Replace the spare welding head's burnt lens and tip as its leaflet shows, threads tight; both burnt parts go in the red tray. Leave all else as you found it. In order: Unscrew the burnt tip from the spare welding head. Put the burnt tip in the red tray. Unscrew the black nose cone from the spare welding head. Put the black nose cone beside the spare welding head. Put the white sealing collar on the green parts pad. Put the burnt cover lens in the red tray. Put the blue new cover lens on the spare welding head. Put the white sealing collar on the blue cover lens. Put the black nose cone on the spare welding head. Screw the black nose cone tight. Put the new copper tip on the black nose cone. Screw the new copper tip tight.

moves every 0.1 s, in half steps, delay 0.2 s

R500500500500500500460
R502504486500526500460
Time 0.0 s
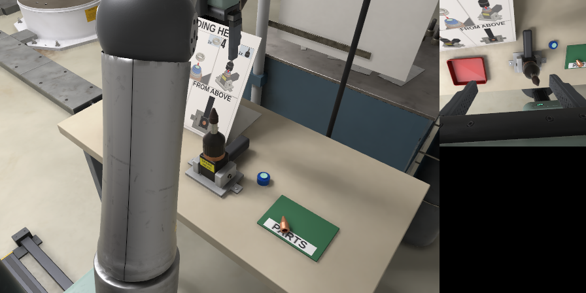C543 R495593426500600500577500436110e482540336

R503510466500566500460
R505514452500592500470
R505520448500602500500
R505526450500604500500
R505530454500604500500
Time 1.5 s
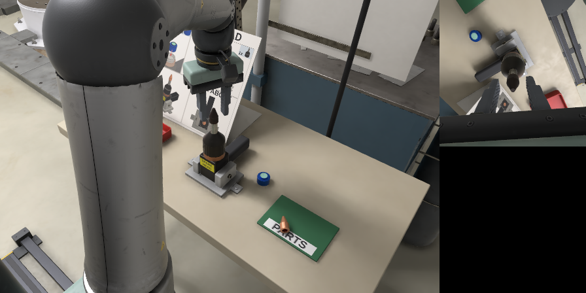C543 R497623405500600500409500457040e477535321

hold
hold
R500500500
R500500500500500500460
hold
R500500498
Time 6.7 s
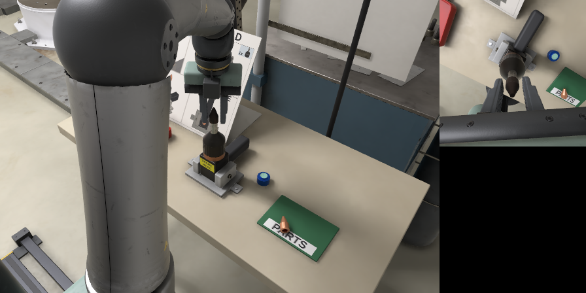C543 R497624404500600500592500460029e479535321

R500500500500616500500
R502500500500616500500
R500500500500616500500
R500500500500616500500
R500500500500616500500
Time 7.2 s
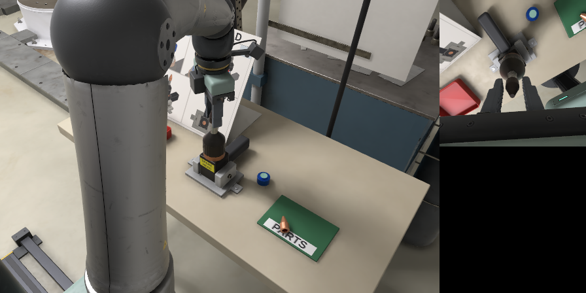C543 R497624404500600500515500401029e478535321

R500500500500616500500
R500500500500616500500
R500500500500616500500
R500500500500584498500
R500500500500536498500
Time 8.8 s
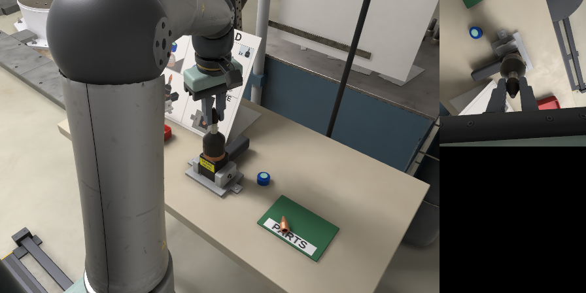C543 R497624404500600500433500426019e478535321

R498500500500384502500
R498500498500382502500
R498500498500382500500
R498500498500382500500
R498500498500382500500
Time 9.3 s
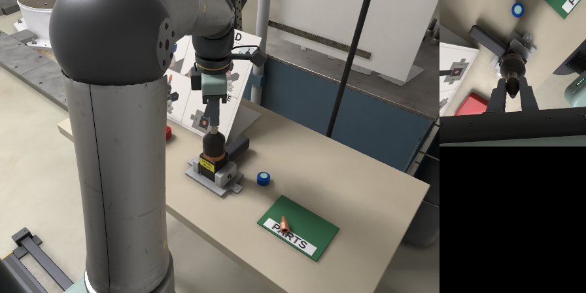C543 R497624405500600500527500404019e478535321

R498500498500384500500
R498500498498384500500
R498500496498382500500
R498500496500382500500
R500500496498382500500
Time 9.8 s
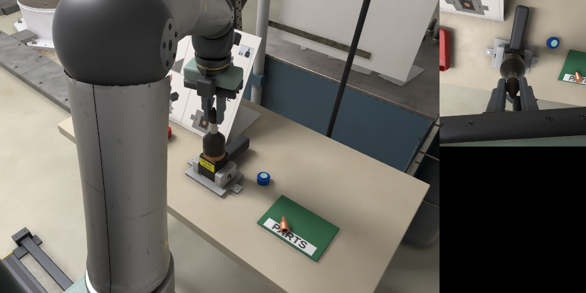C543 R497624405500600500598500482019e479535321

R500500496498382500500
R500500496500384500500
R500500496500384500500
R500500498498384500500
R500500498500382498500
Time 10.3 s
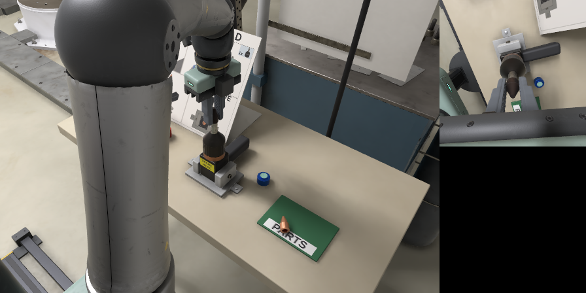C543 R497624405500600501559500581019e480535321

R502500498500382500500
R502500498500384500500
R502500498500386500500
R502500498500416498500
R500500500500462500500
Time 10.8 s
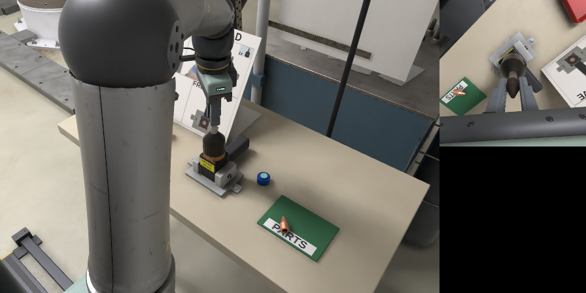C543 R497624404500600500453500588019e480535321

hold
hold
R500500500500502500510
hold
hold
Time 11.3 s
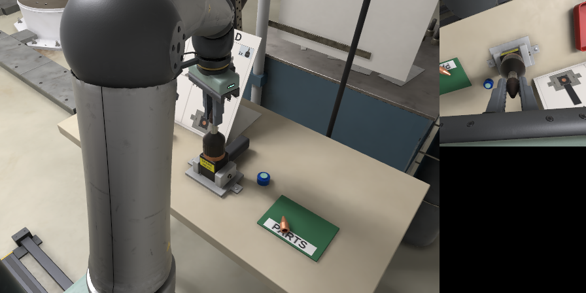C543 R497624404500600500439500579029e480535321

R502500500500530500500
R502500500500578500500
R500500500500608500500
R498500500500616500500
R500500500500616500500
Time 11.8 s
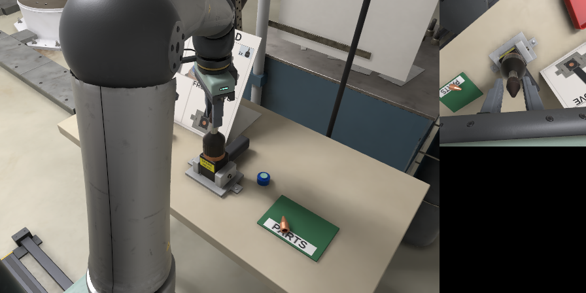C543 R497624404500600500497500600029e480535321

R500500500500616500500
R500500500500616500500
R500500500500616500500
R500500500500616500500
R500500500500616500500
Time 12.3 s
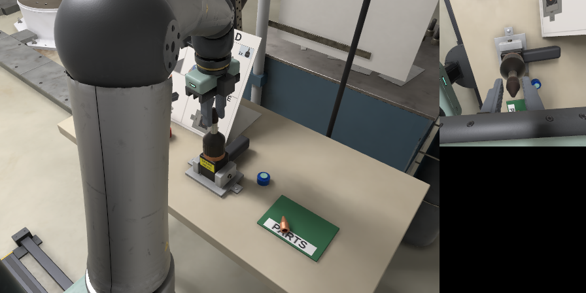C543 R497624404500600500583500556029e479535321

R498500500500616502500
R500500500500616502500
R500500500500616500500
R500500500500616500500
R500500500500616500500
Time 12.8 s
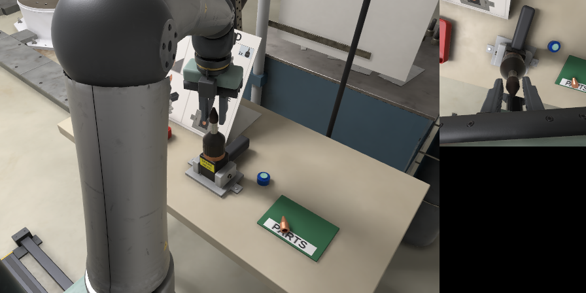C543 R497624404500600500586500450029e479535321

R500500500500616500500
R500500500500616500500
R500500500500616500500
R500500500500616500500
R500500500500616500500
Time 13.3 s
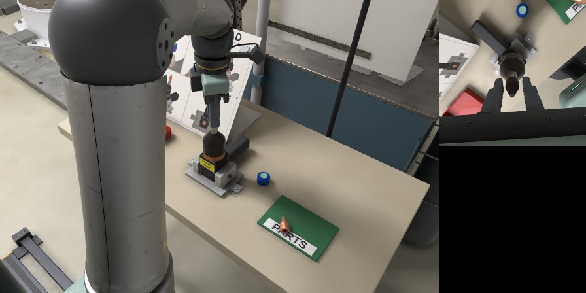C543 R497624404500600500493500400029e478535321

R500500500500614500500
R500500500500614500500
R500500500502586500500
R500500500502538500500
R500500500500508500500
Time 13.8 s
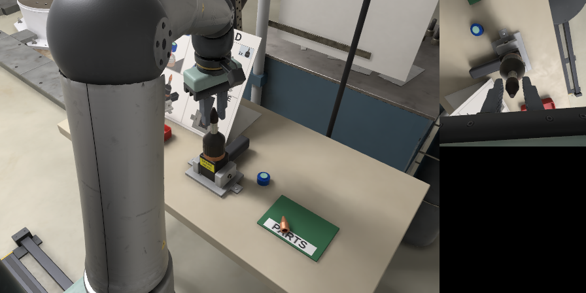C543 R497624404500600500411500454029e477535321

R500500500
R500500500500500500471
hold
hold
hold
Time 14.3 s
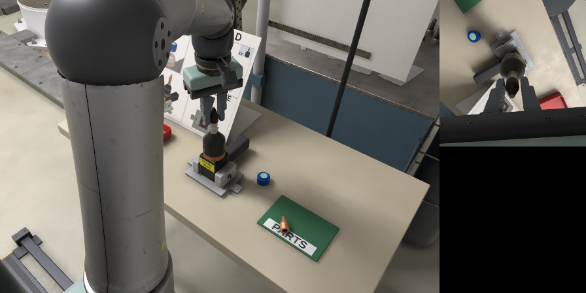C543 R497624404500600500409500458018e477535321

R500500500500498500500
R500500500500468500500
R498500500500420500500
R498500500500392500500
R498500500500386500500
R498500500500384500500
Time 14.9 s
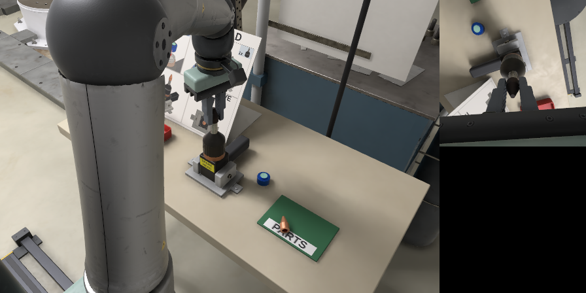C543 R497624404500600500433500425018e478535321

R498500498500384500500
R498500498500384500500
R498500498500384500500
R498500498500382500500
R498500498500384500500
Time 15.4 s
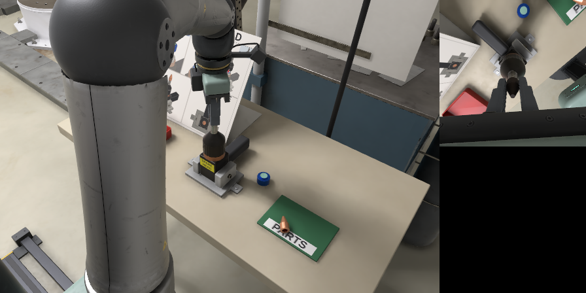C543 R497624405500600500537500407018e478535321

R498500498500384500500
R498500498500382500500
R498500498500384500500
R500500498500384500500
R500500498500384500500
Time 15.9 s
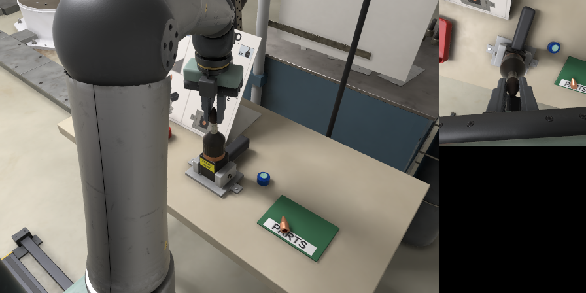C543 R497624405500600500600500505018e479535321

R500500498500384500500
R500500498500384500500
R500500498500384500500
R500500498500384500500
R500500498500384500500
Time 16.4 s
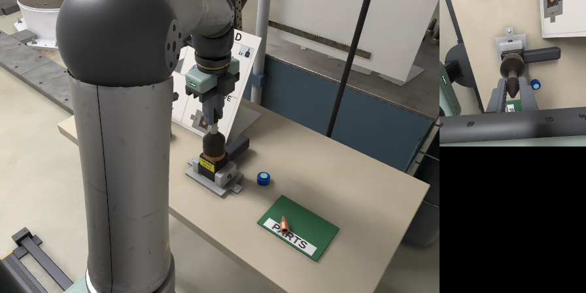C543 R497624405500600500539500592018e480535321

R500500498500384500500
R500500498500384500500
R500500498500416500500
R500500500500464500500
R500500500500492500500
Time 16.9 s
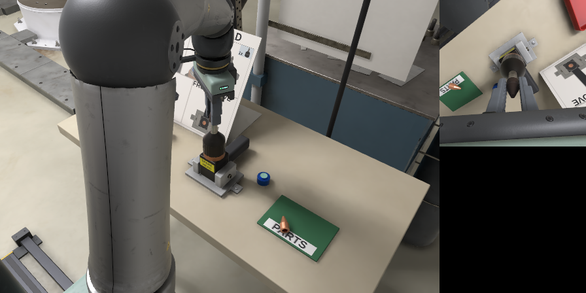C543 R497624404500600500442500581018e480535321

hold
R500500500500500500510
hold
hold
R500500500500532500500
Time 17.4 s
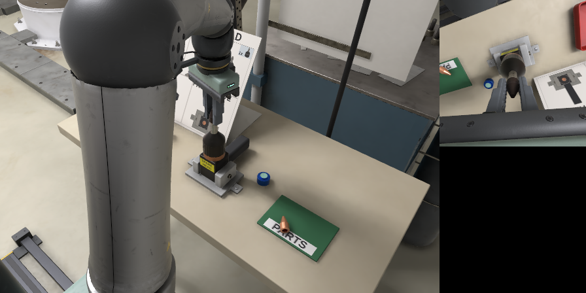C543 R497624404500600500439500579028e480535321

R500500500500580500500
R500498500500608500500
R500498500500614500500
R500500500500616500500
R500502500500616500500
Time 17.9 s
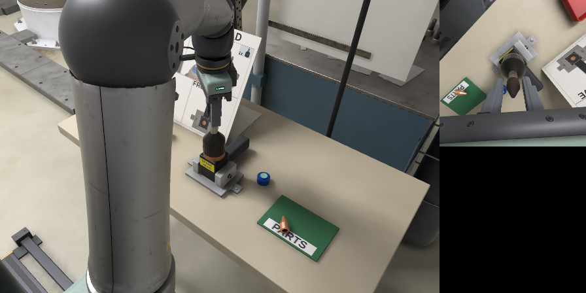C543 R497623404500600500496500600028e480535321

R500500500500616500500
R500500500500616500500
R500500500500616500500
R500500500500616500500
R500500500500616500500
